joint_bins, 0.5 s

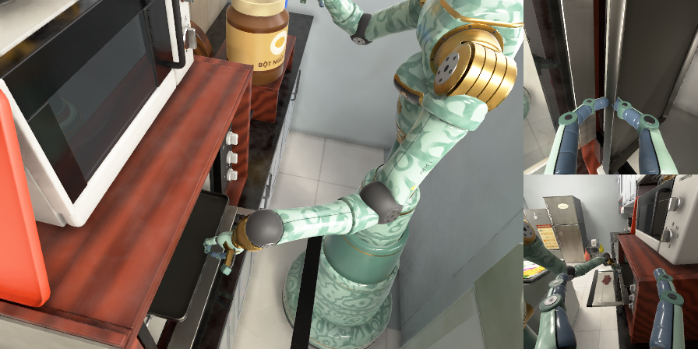R joints 35 35 -9 113 117 -72 50, 354 -74 502, 2 100 -7, 100 -2 1, 83, tips 0 -50 96, 0 49 97. L joints 14 19 30 81 -150 69 -34, 424 401 165, 62 -1 -79, 79 0 62, 1, tips 0 5 96, 0 -7 94. Torso joints 562. Camera 277 748 834, 10 -66 -75, -97 -22 6

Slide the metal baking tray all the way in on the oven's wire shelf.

128 128 128 129 128 128 128 255 128 128 128 128 128 128 172 153 74 57 135 99 148 0 128 146 144 128 107 147 128
